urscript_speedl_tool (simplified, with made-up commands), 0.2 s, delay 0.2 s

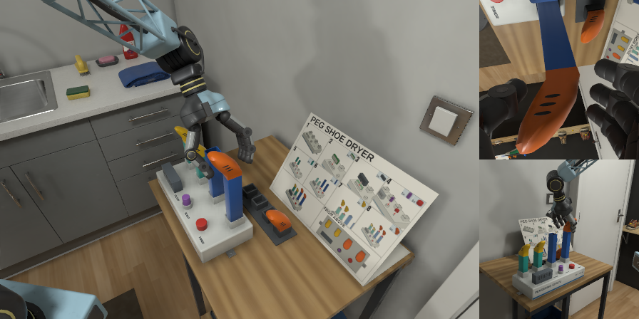R -46 465 551, 36 85 -39, 89 -18 41, 73, tips 0 -49 176, 30 47 179, 0 47 178, -30 47 179. Base. Camera 753, -2 64 77, 100 3 0

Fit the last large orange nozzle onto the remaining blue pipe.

speedl(in_tool([0.017, 0.036, -0.152, -0.01, -0.02, -0.02]), a=5)
rq_move(134)
set_thumb([0.000, 0.000, 0.000])
set_index([0.000, 0.000, 0.000])
set_middle([0.000, 0.000, 0.000])
set_ring([0.000, 0.000, 0.000])
set_base([0.000, 0.000, 0.00])
